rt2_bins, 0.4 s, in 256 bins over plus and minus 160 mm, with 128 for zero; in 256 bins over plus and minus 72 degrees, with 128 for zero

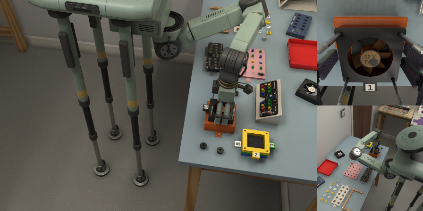R 488 -267 62, 0 0 -100, 5 -100 0, 102. Base. Camera 443 -1081 1025, -15 63 -77, 98 22 0

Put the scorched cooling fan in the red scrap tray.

0 128 128 128 128 128 128 76 128 128 128
